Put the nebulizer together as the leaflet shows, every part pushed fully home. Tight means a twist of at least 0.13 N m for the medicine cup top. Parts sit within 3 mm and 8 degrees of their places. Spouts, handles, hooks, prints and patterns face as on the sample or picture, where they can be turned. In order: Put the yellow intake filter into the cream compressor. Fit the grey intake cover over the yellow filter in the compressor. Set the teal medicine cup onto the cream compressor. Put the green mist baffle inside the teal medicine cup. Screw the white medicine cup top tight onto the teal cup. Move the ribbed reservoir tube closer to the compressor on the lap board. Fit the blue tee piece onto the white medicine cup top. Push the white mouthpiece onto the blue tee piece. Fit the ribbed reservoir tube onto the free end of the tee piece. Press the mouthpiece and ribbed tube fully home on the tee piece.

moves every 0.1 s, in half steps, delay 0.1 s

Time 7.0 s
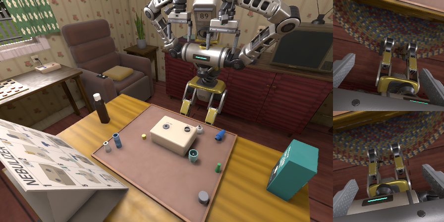C538 R513558476500600500416500555110e475527533 L559562436500600500416500554110e627532439

hold
B505500501
B517500505
B532500509
B545501512
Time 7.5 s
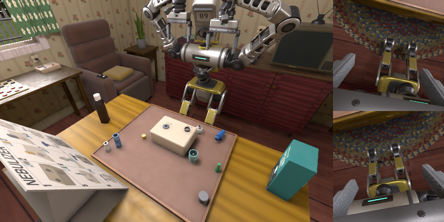C538 R510558470500600499415500553110e471527526 L557562431500600500415500553110e624532434

B553501514
B554501515
B548500513
B537500510
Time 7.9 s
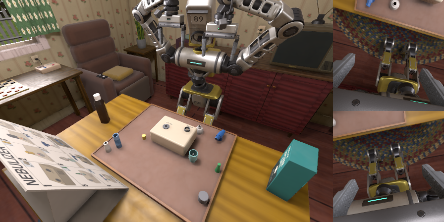C538 R501558450500600500413500550110e462527508 L549562413500600500413500550110e618532421

B523500506
hold
hold
hold
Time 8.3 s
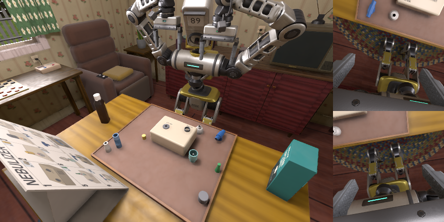C538 R498558442500600500413500549110e456527496 L546562406500600500413500549110e613532413

hold
hold
hold
hold
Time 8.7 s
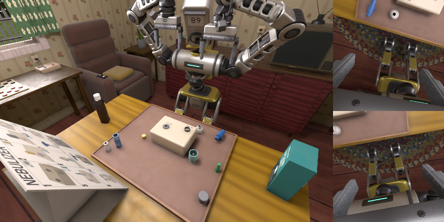C538 R498558442500600500413500549110e456527496 L546562406500600500413500549110e614532413

R489524480496496501460
R478548456491492503460
R471566439486488504460
R467576431484486504462e473522479
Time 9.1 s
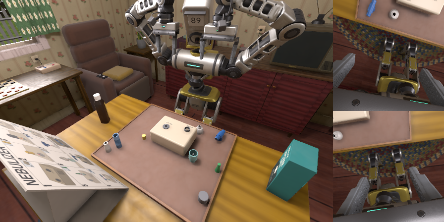C538 R494567434498600494410501544056e452530493 L546562406500600500413500549110e614532413

R463580430484486504500e475524478
R464578428484486505500e475528473
R465578429484486505500e475530471
R465580429484486505500e477530472
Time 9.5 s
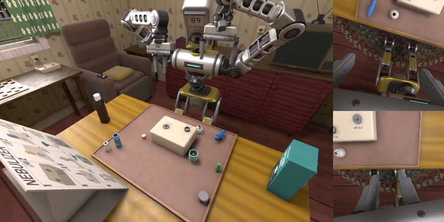C538 R486584418496598482406503534032e447536487 L546562406500600500413500549110e614532413

R465578429482486505500e478532470
R465578429482486505500e478534468
R464578426484486505500e481536467
R466578427484486505500e483538466
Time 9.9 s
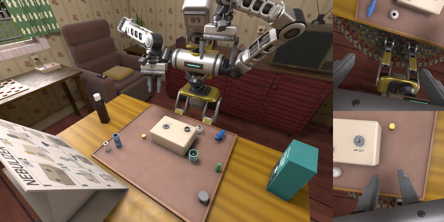C538 R478602402495595469403503523032e442543480 L546562406500600500413500549110e614532413

R466578427482486503500e485540466
R464578428482486503500
R464578428484488505500
R467574429484488505500
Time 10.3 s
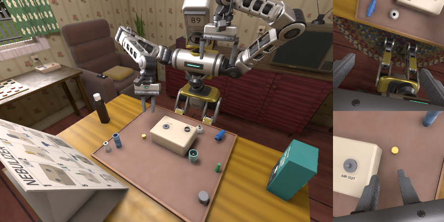C538 R471620387496591458401502512032e439553472 L546562406500600500413500549110e614532413

R473564439484488504500
R477548453489492503500
R485526474493496502500
hold
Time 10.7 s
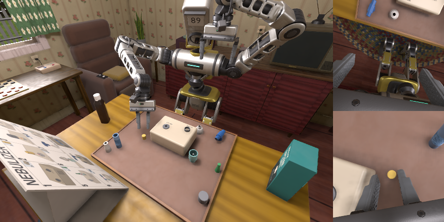C538 R466630377498587450400500505032e438561466 L546562406500600500413500549110e614532413

hold
hold
R500520500 L495518475497502501460e499518475
R501540498 L489538446494504505460e500532458
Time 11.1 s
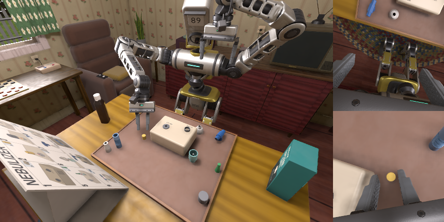C538 R466631377498586450400500505032e438561466 L546562405500600500413500549110e614532413

R500548494 L484554424491506508460e504534461
R498540493 L482560417489508509483e504532466
R499522497 L480562414489508509500e504532468
R501506498500500500480 L481564412489508507500e501532469
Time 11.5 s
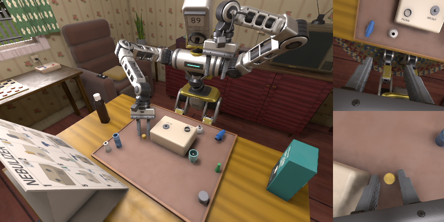C538 R466640376498587450400500505032e438565463 L542576386493599492416499554054e614541403

L482562411489508509500e499532470
R500500500 L482562411489508509500e499532470
L481562412489508509500e494534471
L481562412489508509500e492534472
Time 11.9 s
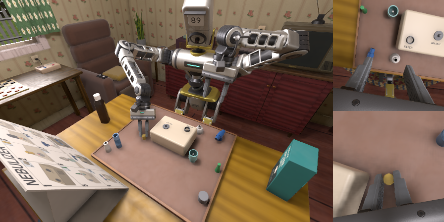C538 R466640375498587450400500505018e439565463 L539588369488598486419498559054e614546398

L479562412489508509500e489532474
R500496500 L479562412489508509500e487532475
R500472500 L479562412489508509500e485534474
R500440500 L481560412489508509500e481536473
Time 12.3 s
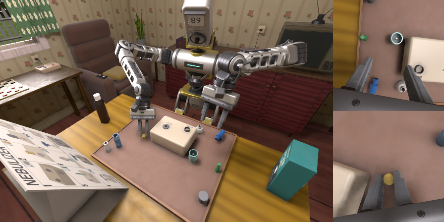C538 R466638375498587450400500505018e438564464 L534604347479596479424498564054e610556390

R502414501 L481560412489508509500e479538475
R506402500 L479562412489508509500e472542475
R531410495500496500500 L479562412489508509500e469540478
R561430494500490500500 L479560412489508509500
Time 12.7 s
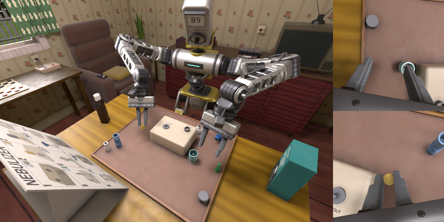C538 R469618375498586450400500504018e440557467 L529618328472592473428498569054e604565385

R586460491500486500500 L479560412489508509500
R602484488500484500500e547480464 L480558414489508509500
R609500487500484500500 L483550426489506509500
R610506490500484500500 L486538443491504508500
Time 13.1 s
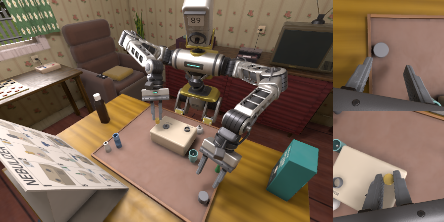C538 R490613373504587450400500493018e450552460 L526631310465588468432500574054e594576380

R610512490500482500500 L490518470494502505500
R606516489500484500500 L495504490
R590518492500486500500
R569516494499488497500
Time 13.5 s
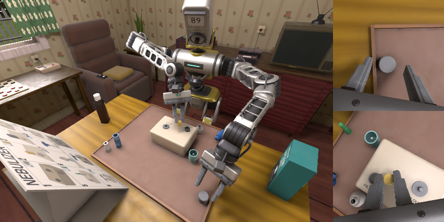C538 R511616371508587451402499482018e459553453 L525633306463587467433500574054e592579379

R535510496499494497500e521500488
hold
hold
hold
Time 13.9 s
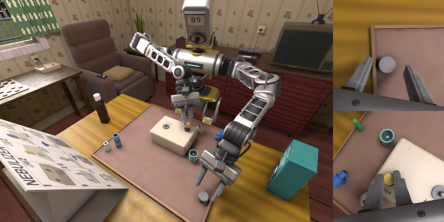C538 R517617370511586451402500478018e464554449 L525633306463587466433500574054e592579379

R500500500
R502502501
R502512501
R501522503
R501524503
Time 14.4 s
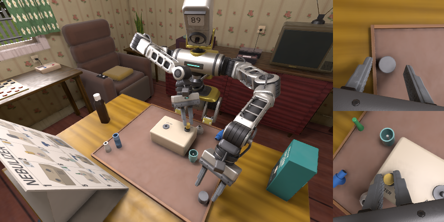C538 R517620371511587451402500478018e464555449 L525633306463587466433500574054e592579379

R499522502
R501530503
R504526501
R502512501 L500500500
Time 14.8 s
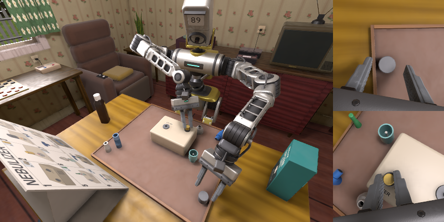C538 R517623371511586450402500478018e464555449 L525633306463587466433500574054e592579379

R502504501
R502502501
hold
hold
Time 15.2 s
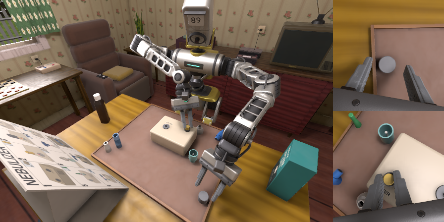C538 R517623371511586451402500478018e464555448 L525633306463587466433500574054e592579379

R502502501500500500514 L499514497
L497528497
L495534496
R498496499 L495530496
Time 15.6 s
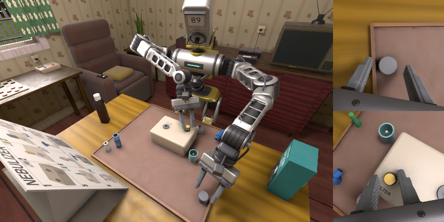C538 R518623371511586451402500478032e464555448 L524638306463587467433500574054e590582379

R488480498503502499500 L496518499
R472468496504508499500 L498506499500500500467
R441478494506518500500
R410494493507526498500
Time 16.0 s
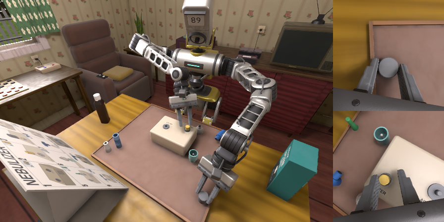C538 R511618370508588453401501485032e461555450 L524640305463587466433500574032e590583379

R394504492509530499500 L500500500
R392506492511530499500e472506516
R395506493511530499500
R394504492511530499500 L499496502
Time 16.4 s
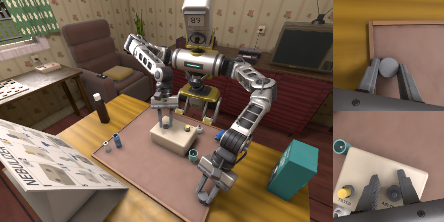C538 R490619369500591458400502505032e456556453 L524640305463587466433500574031e590583379

R395506493511530499500 L498478514500504500500
R395506495509530499500 L497458530500508500500e525464506
R395504495509530499500 L494448561500514500500
R395504495511530499516 L490448587502518501500
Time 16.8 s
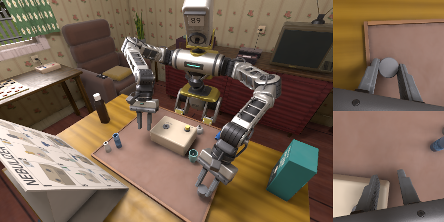C538 R464620367492594467405503531032e450561455 L523633313461586468438500578031e596577380

R397506493511530499500 L489450597502522501500
R399506494509530499500 L488452599500524500500
R416504495507524498500 L488452599501522498500e537468516
R437502495506518500500 L488450599503522499500e532466518
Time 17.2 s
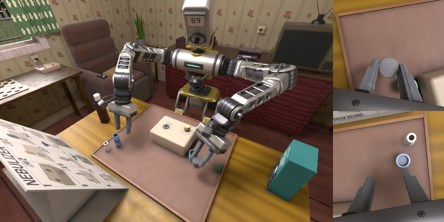C538 R443622366488596476414501550048e450567451 L520622334456586475451500587031e607569384

R465500498504510501500 L488452599502524501500e528472517
L488458601502524501500e526476516
L487472605500524500500
L488488605500524500500
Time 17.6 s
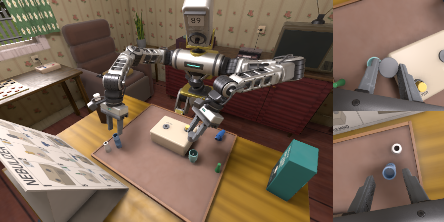C538 R438622366486597478416500554048e452569449 L517613357453587483467500594031e612564387

L489502589500520500500
L492510567502514501500
L495510536502508501500
hold
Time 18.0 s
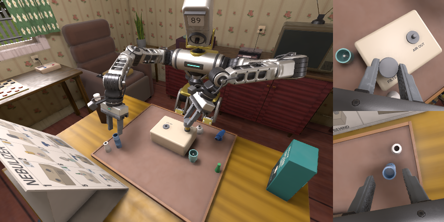C538 R438622366486597478416500554048e452569449 L516614371451586489478500597031e614564388

hold
L500500500
L500502500
L502512501
L504524499501500498500
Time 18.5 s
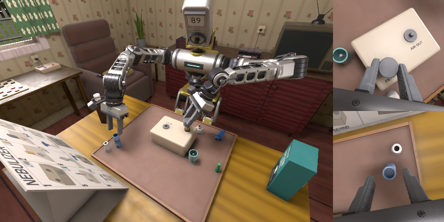C538 R438621366486597478416500554048e452568450 L516615372451587489478500598031e614564388

L503528499
L500530500
L501532503e501504498
L502532501
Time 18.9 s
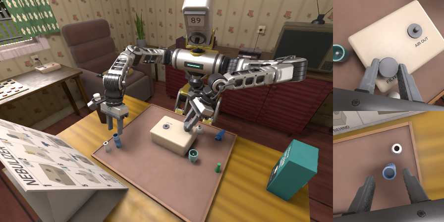C538 R438621366486597478416500554048e452568450 L516622372452587489478500598031e614566387

L501530503
L501542503
L503544503
hold
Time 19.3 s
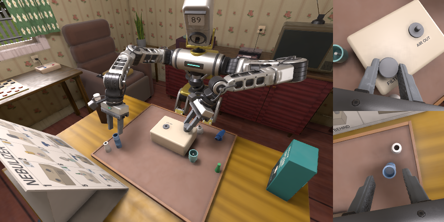C538 R439621366486597478416500554048e452568449 L516623372448585487478501598032e615567387

hold
hold
L501520503
L502502501
L502498501
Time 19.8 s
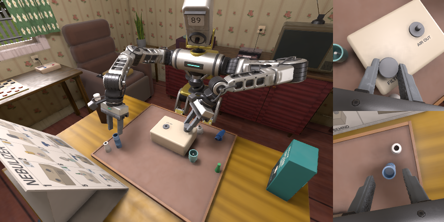C538 R438622366486597478416500554048e452569450 L516623372451586489478500598032e615567387

R500498500
L499498502
hold
L500498500500500500517
hold
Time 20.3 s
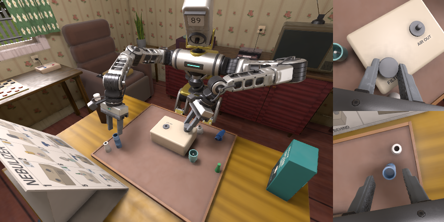C538 R438621366486597478416500554048e452568450 L516623372452587489478500598031e614567387

hold
hold
hold
hold
L500496500
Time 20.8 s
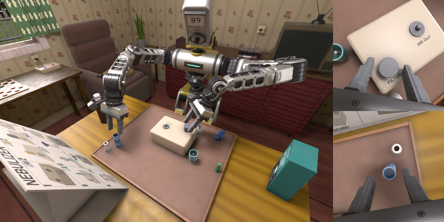C538 R438622366486597478416500554048e452568450 L516623372451587489478500598048e614567387

L500478500501502498500
L502458494499504496509e496480507
L503454482500510487500e482476503
L504464468500520481500e468482496
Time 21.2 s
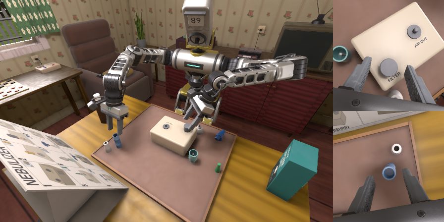C538 R438621366486597478416500554048e452569450 L517615370455589491482501598057e612563388

L504484453501524477500
L506500445499524475500
L506510445497524476500
L508520448497524476500
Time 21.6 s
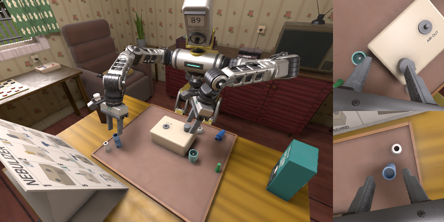C538 R438622366486597478416500554048e452568450 L518614359471596497501503600057e602563385

L508530454499524477500
L507540458499524477500
L505546462497524476500
L507548464497522476500
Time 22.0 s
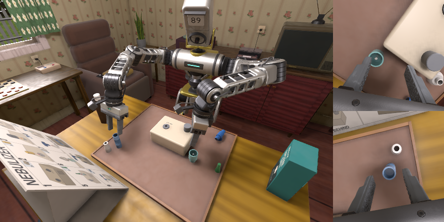C538 R438622366486597478416500554048e452568450 L520622349488599501520502598057e590566383

L505542470498518480500
L505530478498514485500e462508501
L504516489499508491500
hold
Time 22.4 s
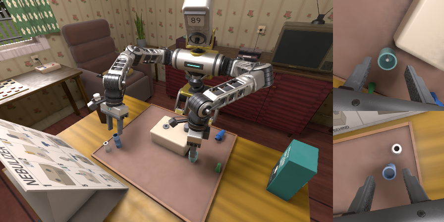C538 R438622366486597478416500554048e452569450 L521629345500600500531500595057e582569382

hold
hold
L501518498
L501536498
L500542500
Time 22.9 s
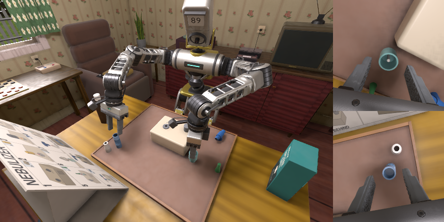C538 R438621366486597478416500554048e452569450 L521630344500600500531500595057e582570382

L500536500
L500522500
hold
hold
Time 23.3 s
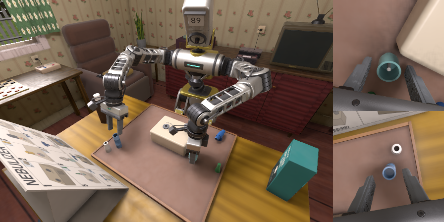C538 R438622366486597478416500554048e452569450 L521638344500600500531500595057e582573381

L500498500500500500467
hold
L500500500
hold
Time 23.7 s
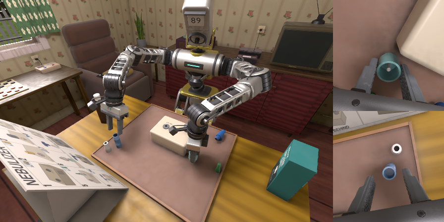C538 R438622366486597478416500554048e452569450 L521638344500600500531500595035e582573381

L500496500
L499476502
L497450503
R500500500 L494426506e496464511
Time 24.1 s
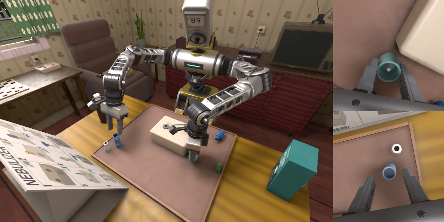C538 R438622366486597478416500554048e452569450 L521636344500600500531500595034e582572381

L490410512e491456516
L486408519e486458517
L477418528e482464517
L461444546e476472516
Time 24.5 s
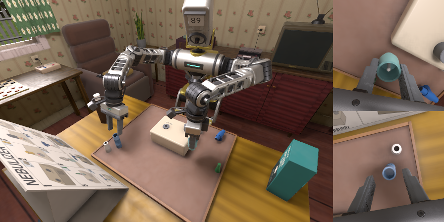C538 R438622366486597478416500554048e452569449 L518615348500600500531500595034e579562385

L447468563500498500500e472478515
L440490572e468484515
L439504575e466490515
L440514573e462496514
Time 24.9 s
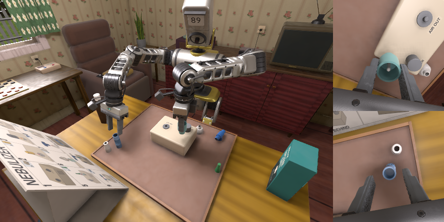C538 R438622366486597478416500554048e452569449 L508609360500600500530500595034e574559388

L440516572e460498513
L450518560e465500512
L464516543
L483510522
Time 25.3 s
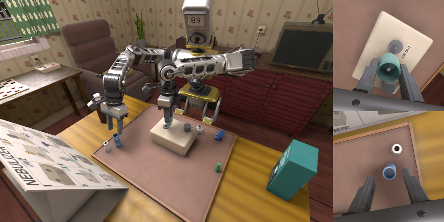C538 R438622366486597478416500554048e452569449 L495613376500600500530500595034e564558391

L496502507
hold
hold
L501510498
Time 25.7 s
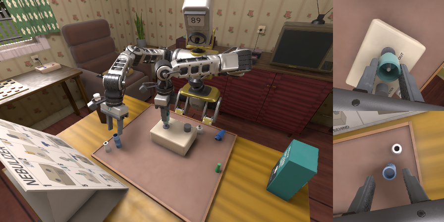C538 R438622366486597478416500554048e452569449 L493613378500600500530500595034e564558391

L501520498
L501522498
L502522501
L502524501
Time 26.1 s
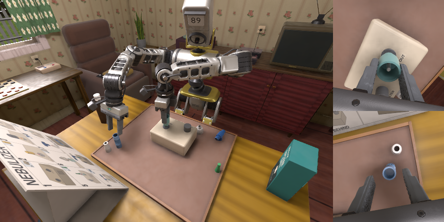C538 R438622365486597478416500554048e452569449 L493617378500600500530500595034e564560391

L502524501
L502528501
L501538503
hold
